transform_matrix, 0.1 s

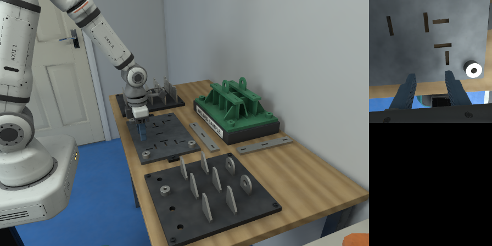R 413 114 49, 0 1 -100, 14 -99 -1, 43. Base. Camera 407 -709 527, 17 86 -48, 98 -22 -3
matrix: 0.991 0.137 0.002 0.413 0.137 -0.991 0.012 0.114 0.003 -0.011 -1.000 0.049; gripper: 0.043
base: 0.000 0.000 0.000

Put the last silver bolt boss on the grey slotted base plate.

matrix: 0.991 0.137 0.003 0.423 0.137 -0.991 0.004 0.058 0.003 -0.004 -1.000 0.051
